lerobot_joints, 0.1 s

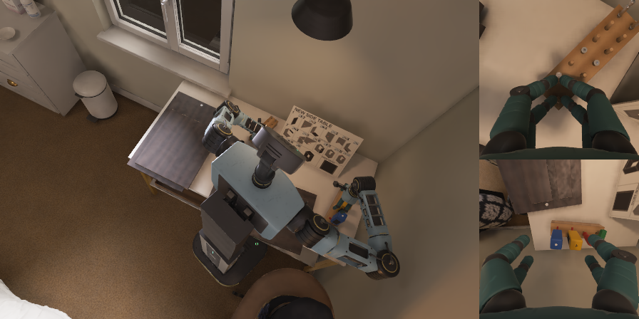R joints 59 71 -70 123 -104 87 -147, 390 -270 1105, 0 0 -100, 96 30 0, 85, tips 19 -50 131, 19 50 131, -19 50 131, -19 -51 131. L joints 49 34 -103 64 36 -49 -156, 476 313 810, 27 30 -91, 75 -67 0, 1, tips 19 8 131, 19 -9 131, -19 -10 132, -19 11 132. Torso joints 914. Base. Camera -310 -150 2448, 33 23 -91, 71 -70 8
{"right_j1.pos": 58.5, "right_j2.pos": 70.9, "right_j3.pos": -70.3, "right_j4.pos": 122.8, "right_j5.pos": -104.0, "right_j6.pos": 86.5, "right_j7.pos": -146.6, "right_grip.pos": 76, "right_thumb_x.pos": 18.9, "right_thumb_y.pos": -50.5, "right_thumb_z.pos": 130.6, "right_index_x.pos": 18.6, "right_index_y.pos": 50.2, "right_index_z.pos": 131.3, "right_middle_x.pos": -18.6, "right_middle_y.pos": 50.2, "right_middle_z.pos": 131.1, "right_ring_x.pos": -18.6, "right_ring_y.pos": -50.6, "right_ring_z.pos": 131.1, "left_j1.pos": 48.6, "left_j2.pos": 34.2, "left_j3.pos": -103.1, "left_j4.pos": 64.0, "left_j5.pos": 35.8, "left_j6.pos": -49.4, "left_j7.pos": -155.8, "left_grip.pos": 1, "left_thumb_x.pos": 18.7, "left_thumb_y.pos": 8.0, "left_thumb_z.pos": 131.5, "left_index_x.pos": 18.6, "left_index_y.pos": -9.3, "left_index_z.pos": 131.4, "left_middle_x.pos": -18.6, "left_middle_y.pos": -10.5, "left_middle_z.pos": 132.1, "left_ring_x.pos": -18.6, "left_ring_y.pos": 10.6, "left_ring_z.pos": 132.4, "t1.pos": 913.8, "forward.pos": 0.0, "left.pos": 0.0, "turn_left.pos": 0.0}

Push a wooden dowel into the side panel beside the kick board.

{"right_j1.pos": 58.5, "right_j2.pos": 70.8, "right_j3.pos": -70.3, "right_j4.pos": 122.8, "right_j5.pos": -104.0, "right_j6.pos": 86.6, "right_j7.pos": -146.6, "right_grip.pos": 75, "right_thumb_x.pos": 18.9, "right_thumb_y.pos": -50.3, "right_thumb_z.pos": 130.6, "right_index_x.pos": 18.6, "right_index_y.pos": 50.5, "right_index_z.pos": 131.3, "right_middle_x.pos": -18.6, "right_middle_y.pos": 49.9, "right_middle_z.pos": 131.2, "right_ring_x.pos": -18.6, "right_ring_y.pos": -50.8, "right_ring_z.pos": 131.1, "left_j1.pos": 48.5, "left_j2.pos": 34.0, "left_j3.pos": -103.1, "left_j4.pos": 63.6, "left_j5.pos": 35.7, "left_j6.pos": -49.3, "left_j7.pos": -155.9, "left_grip.pos": 0, "left_thumb_x.pos": 18.7, "left_thumb_y.pos": 4.4, "left_thumb_z.pos": 130.7, "left_index_x.pos": 18.6, "left_index_y.pos": -4.4, "left_index_z.pos": 130.4, "left_middle_x.pos": -18.6, "left_middle_y.pos": -7.1, "left_middle_z.pos": 130.0, "left_ring_x.pos": -18.6, "left_ring_y.pos": 6.3, "left_ring_z.pos": 130.1, "t1.pos": 913.7, "forward.pos": -0.2, "left.pos": -0.1, "turn_left.pos": 0.0}
